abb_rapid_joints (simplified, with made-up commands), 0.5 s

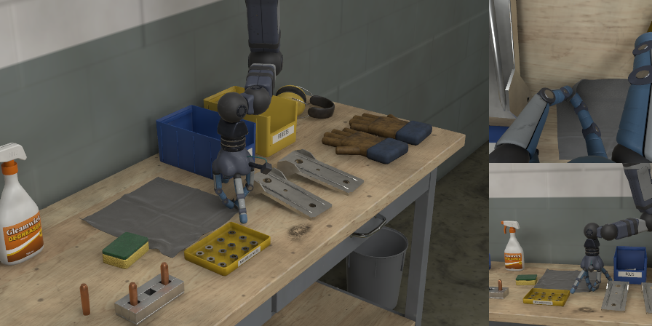R joints -117 -27 118 41 -90 28, -16 134 916, 0 0 -100, 67 74 0, 0, tips 0 -7 148, 110 0 133, 0 8 147, -110 0 133. Torso joints 590. Base. Camera -1066 1537 1848, 53 -73 -43, -81 -58 -1
MoveAbsJ [-117.5,-27.1,117.6,41.2,-90.2,28.2], v10, fine, tool0;
g_MoveTo 0.0;
Set_thumb [0.0,-6.8,147.7];
Set_index [110.3,0.0,132.7];
Set_middle [-0.1,7.8,147.5];
Set_ring [-109.7,0.0,133.0];
Set_torso [590.1];
Set_base [0.0,0.0,0.0];

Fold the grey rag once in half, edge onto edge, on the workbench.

MoveAbsJ [-97.5,-28.6,121.8,4.5,-93.2,45.0], v300, fine, tool0;
g_MoveTo 0.3;
Set_thumb [0.0,6.3,140.5];
Set_index [100.0,0.0,140.0];
Set_middle [-0.1,-11.7,136.5];
Set_ring [-97.4,0.0,141.2];
Set_torso [591.1];
Set_base [0.1,0.1,0.0];
